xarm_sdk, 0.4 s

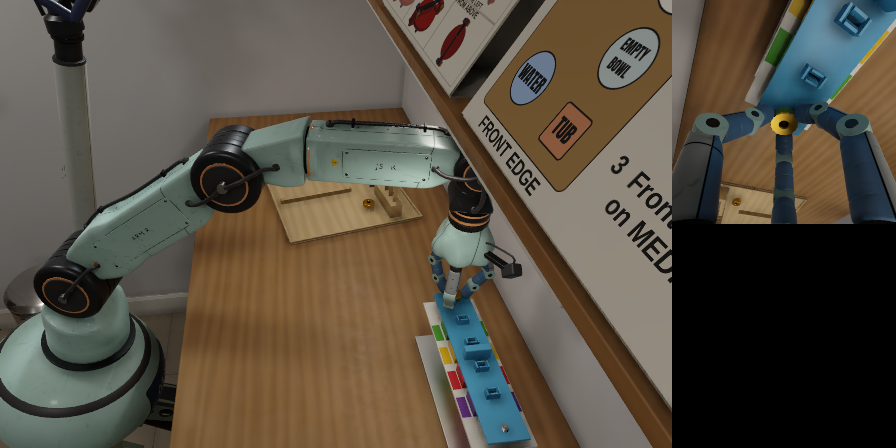R 591 -142 132, 0 0 -100, -100 1 0, 23, tips 0 -19 146, 17 10 146, -17 10 147. Base. Camera 319 -726 756, 10 78 -62, 99 -13 0
arm.set_servo_cartesian([590.7, -142.5, 132.2, -179.9, 0.2, -90.5])
arm.set_gripper_position(136)
arm.move_thumb(0.0, -19.4, 146.2)
arm.move_index(16.9, 9.8, 146.4)
arm.move_middle(-16.6, 9.8, 147.1)
base.move(0.0, 0.0, 0.0)

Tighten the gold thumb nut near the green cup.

arm.set_servo_cartesian([590.8, -142.5, 133.3, -179.9, 0.2, -90.5])
arm.set_gripper_position(207)
arm.move_thumb(0.0, -26.7, 146.6)
arm.move_index(23.1, 13.0, 146.9)
arm.move_middle(-23.3, 13.6, 147.1)
